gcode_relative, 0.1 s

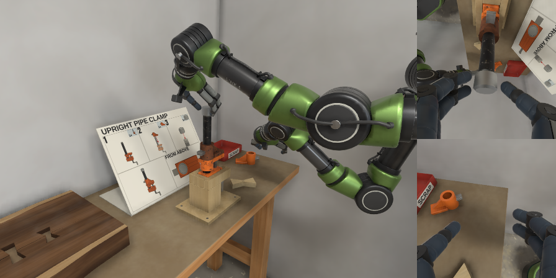R 461 -454 145, -28 -72 -63, -95 31 7, 74, tips 0 -46 145, 12 45 147, -12 45 147. L 698 -236 346, -33 -52 -79, 85 -53 0, 41, tips 0 29 145, 12 -29 147, -12 -29 147. Base. Camera 611 558 528, 9 -94 -33, -100 -10 1

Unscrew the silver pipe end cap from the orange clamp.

T1 G91 G1 X0.0 Y0.0 Z0.0 A0.0 B0.0 C0.0 S74.4
T2 G91 G1 X-0.7 Y-0.5 Z-1.2 A0.0 B0.0 C0.0 S45.6
